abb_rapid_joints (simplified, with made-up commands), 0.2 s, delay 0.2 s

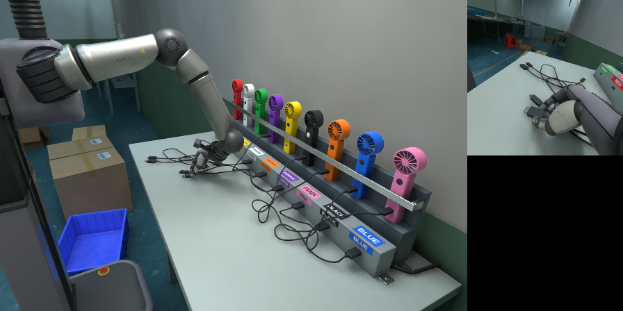R joints 107 6 -17 84 -126 73 62, 396 -163 815, -54 14 -83, 26 97 0, 6, tips 13 26 104, 14 51 105, 5 37 60, -8 34 53. Torso joints 775. Base. Camera 107 -941 1269, 45 78 -43, 87 -49 1
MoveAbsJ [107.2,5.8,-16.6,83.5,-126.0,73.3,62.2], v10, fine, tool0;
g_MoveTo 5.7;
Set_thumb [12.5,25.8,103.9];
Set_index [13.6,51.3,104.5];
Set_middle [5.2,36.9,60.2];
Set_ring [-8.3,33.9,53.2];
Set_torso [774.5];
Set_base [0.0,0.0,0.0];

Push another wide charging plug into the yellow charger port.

MoveAbsJ [107.7,5.8,-16.9,83.9,-126.1,73.6,62.1], v20, fine, tool0;
g_MoveTo 0.0;
Set_thumb [14.4,40.4,99.3];
Set_index [15.3,37.5,99.2];
Set_middle [5.3,36.9,56.8];
Set_ring [-8.3,33.9,50.1];
Set_base [0.0,-0.2,0.0];
